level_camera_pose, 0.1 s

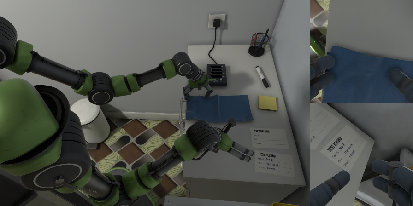R 234 792 340, 80 58 -16, 27 -58 -77, 27, tips 0 -23 145, 12 21 146, -12 21 147. L 107 896 674, -1 100 0, 100 1 -1, 67, tips 0 43 146, 12 -41 146, -12 -42 146. Camera 1480, -9 81 59, 99 11 0
R558698335580558484527442423027t500500500i500500500m500500500 L527724418499600500600501499067t500500500i500500500m500500500

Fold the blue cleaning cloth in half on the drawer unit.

L529718417498600500600502499054t500493499i500505500m500506500
